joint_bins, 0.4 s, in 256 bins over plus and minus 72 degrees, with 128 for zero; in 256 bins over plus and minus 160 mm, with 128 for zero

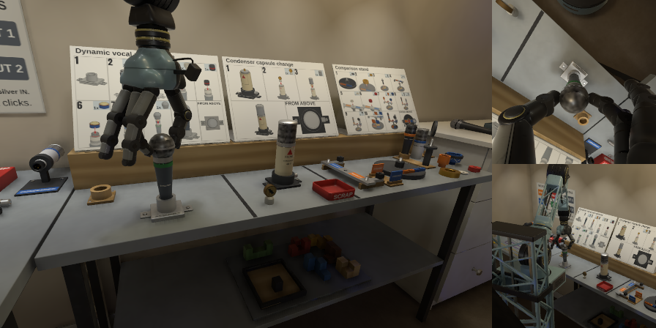R joints -6 37 14 103 -13 41 -82, 694 184 165, 0 0 -100, -31 95 0, 46, tips 0 -35 176, 30 95 176, 0 34 178, -30 100 175. Torso joints 505. Camera 208 376 293, 71 -62 -33, -65 -76 3

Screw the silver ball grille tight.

115 127 110 128 145 126 191 52 128 128 128 128 128 128 128 128 128 128 128 128 128
